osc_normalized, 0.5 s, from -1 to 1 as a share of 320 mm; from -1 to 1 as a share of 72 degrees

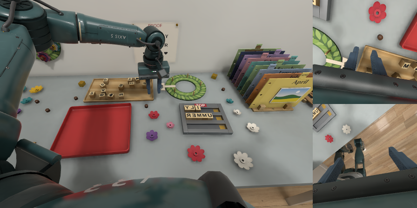R 318 -269 1134, 0 0 -100, 0 -100 0, 110. L 518 199 863, 0 0 -100, -47 88 0, 30. Base. Head 21 46. Camera 105 29 1238, 65 25 -71, 36 -93 0

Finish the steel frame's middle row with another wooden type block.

[0.000, 0.000, 0.000, 0.000, 0.000, 0.000, -1.00, 0.042, 0.396, -0.007, 0.002, 0.001, 0.721, 0.45, 0.000, 0.000, 0.000, 0.000, 0.000]
